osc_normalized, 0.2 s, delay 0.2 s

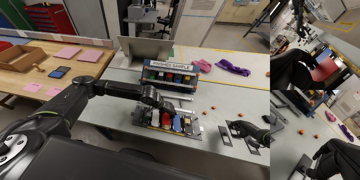R 353 -440 932, 0 0 -100, 100 1 0, 14, tips 13 21 104, 13 58 105, 6 36 62, -8 34 55, -18 33 50. L 363 -113 933, 4 -16 -99, 0 99 -16, 35, tips 12 -14 104, 20 -62 105, 5 -62 106, -9 -35 47, -18 -35 43. Base. Camera 126 14 1428, 60 14 -79, 22 -97 0

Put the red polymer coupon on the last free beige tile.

[0.000, 0.000, 0.000, 0.000, 0.000, 0.000, 0.68, 0.000, 0.000, 0.000, 0.000, 0.000, 0.000, 0.000, 0.000, 0.000, 0.000, 0.000, 0.000, 0.000, 0.000, 0.000, 0.000, 0.000, -0.002, -0.001, 0.004, -0.001, 0.50, 0.000, 0.000, 0.000, 0.000, 0.000, 0.000, 0.000, 0.000, 0.000, 0.000, 0.000, 0.000, 0.000, 0.000, 0.000, 0.000, 0.000, 0.000]
